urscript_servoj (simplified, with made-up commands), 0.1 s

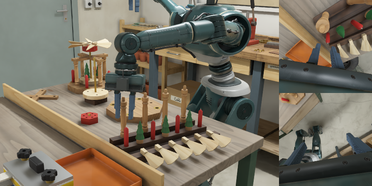R joints 160 66 -119 110 -52 115 -134, 304 -325 360, 0 0 -100, 0 -100 0, 110. L joints 107 49 -122 46 -76 79 -124, 571 537 126, 8 14 -99, -89 46 -1, 28. Torso joints 364. Base. Camera 787 1428 500, -27 -91 -32, -96 28 1
right: servoj([2.7958, 1.1536, -2.0713, 1.9211, -0.9006, 2.0096, -2.3431])
right: rq_move(0)
left: servoj([1.8741, 0.8571, -2.1372, 0.8089, -1.3281, 1.3749, -2.1565])
left: rq_move(190)
set_torso([0.364])
set_base([0.000, 0.000, 0.0000])

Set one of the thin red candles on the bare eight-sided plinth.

left: servoj([1.8626, 0.8617, -2.1365, 0.8187, -1.3307, 1.3573, -2.1510])
